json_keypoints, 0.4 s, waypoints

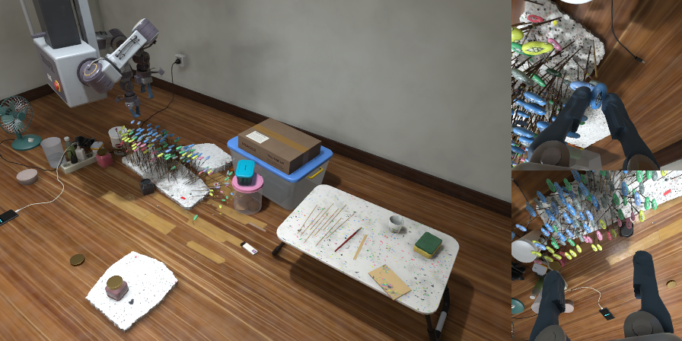R 312 -5 492, 0 0 -100, 0 -100 0, 72. L 341 261 253, 10 -10 -99, 87 49 4, 13. Base. Camera -386 -1649 1306, 52 61 -60, 77 -64 2
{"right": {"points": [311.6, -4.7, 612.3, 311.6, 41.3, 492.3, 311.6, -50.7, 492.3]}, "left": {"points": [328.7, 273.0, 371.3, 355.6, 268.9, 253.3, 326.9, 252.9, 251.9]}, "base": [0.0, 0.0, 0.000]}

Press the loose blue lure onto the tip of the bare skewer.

{"right": {"points": [311.5, -4.7, 612.3, 311.5, 41.3, 492.2, 311.5, -50.7, 492.3]}, "left": {"points": [329.1, 273.2, 366.8, 355.2, 268.6, 248.8, 328.8, 253.9, 247.4]}}
